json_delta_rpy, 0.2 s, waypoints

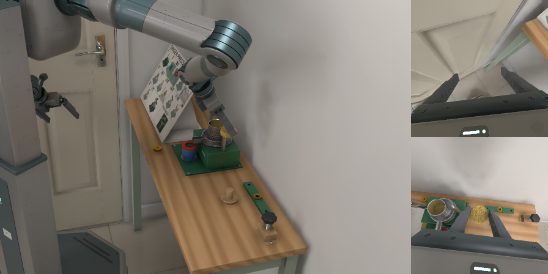R 380 -530 222, 43 -33 -84, -61 -79 0, 54. L 317 284 -11, 58 6 -81, 47 -84 27, 128. Base. Camera -865 -1281 1059, 71 48 -52, 59 -81 5

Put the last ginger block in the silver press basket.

{"right": {"position": {"x": 36.8, "y": 50.0, "z": 20.8}, "rotation": {"roll": 0.1, "pitch": 0.0, "yaw": 4.5}, "grip": 0.35}, "left": {"position": {"x": 0.0, "y": 0.2, "z": 0.0}}, "base": {"forward": 0.0, "left": 0.1, "turn_left": 0.0}}
